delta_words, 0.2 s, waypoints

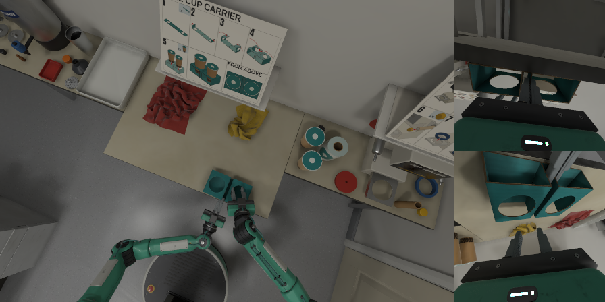R 53 1068 21, -10 64 76, -99 -12 -3, 32. L -20 1162 -18, 39 0 92, -92 -1 39, 2. Base. Camera 1973, 0 98 19, 100 0 0

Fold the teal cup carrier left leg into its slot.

R up 10 away 5 tipnear 3 cw 13 tipleft 14 open 20 L right 9 away 25 tipaway 0 close 2 B500500500
